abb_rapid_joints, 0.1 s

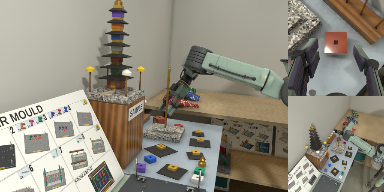R joints -7 105 107 87 103 100 48, 785 -199 77, 36 50 -79, 81 -59 0, 62. Torso joints 608. Base. Camera 300 1048 427, 43 -88 -21, -89 -45 5
MoveAbsJ [-6.9,104.8,107.1,87.3,102.6,99.7,48.3], vmax, fine, tool0;
g_MoveTo 61.8;
Set_torso [608.3];
Set_base [0.0,0.0,0.0];

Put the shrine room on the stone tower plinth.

MoveAbsJ [-5.7,103.8,106.7,81.4,99.9,102.0,46.4], vmax, fine, tool0;
Set_base [0.1,0.1,0.0];
